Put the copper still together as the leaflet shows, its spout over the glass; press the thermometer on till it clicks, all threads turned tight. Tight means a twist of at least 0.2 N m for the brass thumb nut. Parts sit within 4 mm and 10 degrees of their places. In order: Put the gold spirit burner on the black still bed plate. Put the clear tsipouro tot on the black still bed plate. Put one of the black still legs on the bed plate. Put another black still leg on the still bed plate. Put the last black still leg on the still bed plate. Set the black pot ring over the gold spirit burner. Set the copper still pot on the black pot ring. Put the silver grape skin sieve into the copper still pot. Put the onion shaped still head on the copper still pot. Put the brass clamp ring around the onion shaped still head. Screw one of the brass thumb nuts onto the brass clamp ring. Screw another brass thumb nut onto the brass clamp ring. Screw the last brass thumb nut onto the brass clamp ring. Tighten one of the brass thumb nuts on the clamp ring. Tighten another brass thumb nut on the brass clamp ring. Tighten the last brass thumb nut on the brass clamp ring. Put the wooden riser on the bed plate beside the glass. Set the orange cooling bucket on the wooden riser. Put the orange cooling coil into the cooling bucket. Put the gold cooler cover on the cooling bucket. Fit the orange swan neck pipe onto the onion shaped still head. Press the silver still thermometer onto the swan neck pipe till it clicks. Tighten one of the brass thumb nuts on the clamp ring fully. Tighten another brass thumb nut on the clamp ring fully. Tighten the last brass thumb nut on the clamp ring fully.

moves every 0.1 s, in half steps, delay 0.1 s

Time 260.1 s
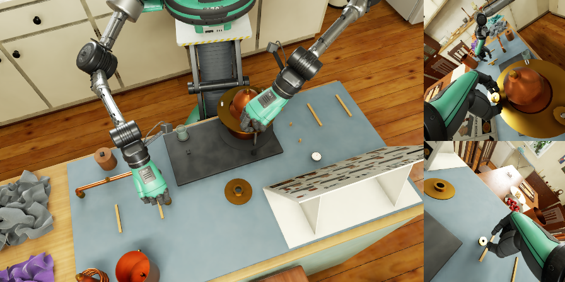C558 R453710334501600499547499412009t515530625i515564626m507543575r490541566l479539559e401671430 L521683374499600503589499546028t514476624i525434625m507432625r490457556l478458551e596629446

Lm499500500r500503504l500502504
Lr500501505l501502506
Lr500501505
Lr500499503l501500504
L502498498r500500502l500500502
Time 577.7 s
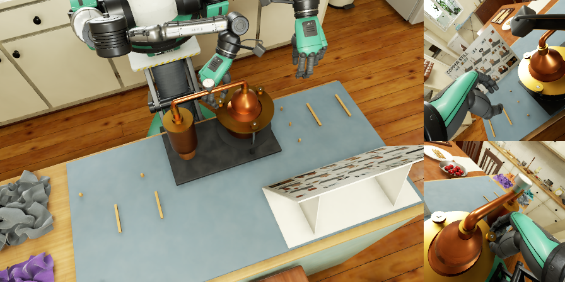C558 R497683398509599489423500436018t510532623i523568626m506562624r490543556l478542551e428634414 L552665408499600501483499599034t515478624i523429626m506428625r490460566l478461559e567651507

Rt503490501i500508500m500511501r500500503
Rt503492501i501505500m501512501r500499505l501498505
Rt503495501i501501500m500507501r500497505l501499504
Ri501498500m500501501r500498506l501498504
Rt502499500r500500503l500500504
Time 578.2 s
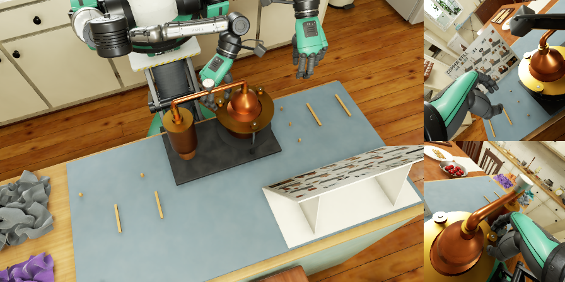C558 R497683397509599489423500436037t513522624i523575626m506575625r490542561l479540555e428634414 L553666408499600501483499599034t515478624i523429626m506428625r490460566l478461559e567651507

Rr500500503l500500504
Rr500500502l500500502
hold
Rl501500500
R498494500r500500501
R498488500
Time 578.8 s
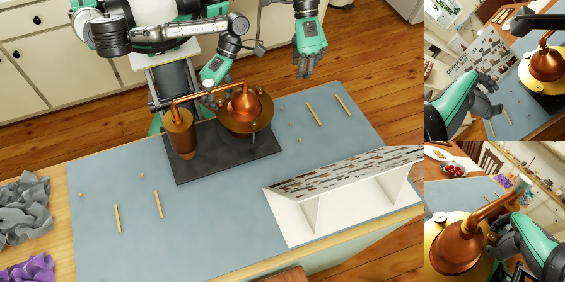C558 R497683398509599489423500436037t515521624i524573626m506573626r490541565l479539559e428634414 L553666408499600501483499599034t515478624i523429626m506428625r490460566l478461559e567651507

R494476500e494482506
R490468500500498500500e490476506
R480464502500490500500e470472497
R466462503500482500500
R452462511502474500500
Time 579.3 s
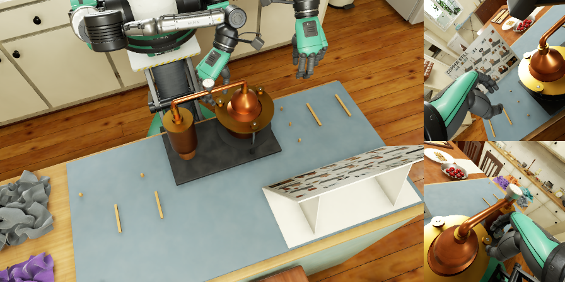C558 R495677398509599489426500433037t515521624i524573626m506573626r490541566l479539559e425629415 L553665408499600501483499599034t515478624i523429626m506428625r490460566l478461559e567652507

R444462519502470502500e426450497
R437460537504468506500e422428520
R435456555504466508500e421422536
R435454569506466510500e423428546
R436454575508468512500e431448539
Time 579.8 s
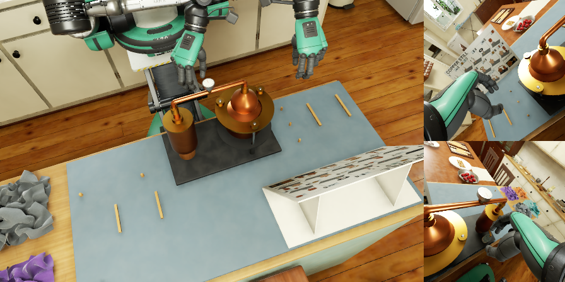C558 R480666406509599494448499415037t515521624i524573626m506573626r490541566l479539559e405614417 L552666408499600501483499599034t515478624i523429626m506428625r490460566l478461559e567652507

R441456571508470510500e440472521
R447460561506474510500
R459470545506480508500
R475482530504488506500
R490490514502494504500
